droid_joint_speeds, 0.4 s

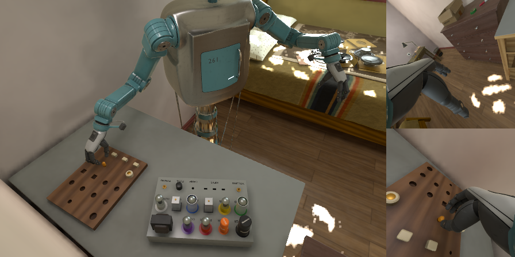R joints -30 11 56 116 19 -69 26, 146 -608 76, 1 0 -100, 41 -91 0, 29, tips 15 25 124, 24 69 125, 7 69 125. L joints -9 55 18 122 51 -74 17, 397 423 205, 0 0 -100, -100 0 0, 96, tips 15 12 123, 21 -106 124, 4 -106 125. Torso joints 436. Base. Camera 862 -517 816, -64 32 -70, 47 88 -3

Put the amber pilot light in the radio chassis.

[-0.06, 0.04, -0.04, -0.02, 0.01, 0.04, 0.08, 0.69, 0.000, 0.000, 0.000, 0.000, 0.000, 0.000, 0.000, 0.000, 0.000, 0.00, 0.00, 0.00, 0.00, 0.00, 0.00, 0.00, 0.00, 0.000, 0.000, 0.000, 0.000, 0.000, 0.000, 0.000, 0.000, 0.000, 0.001, 0.000, 0.000, 0.000]
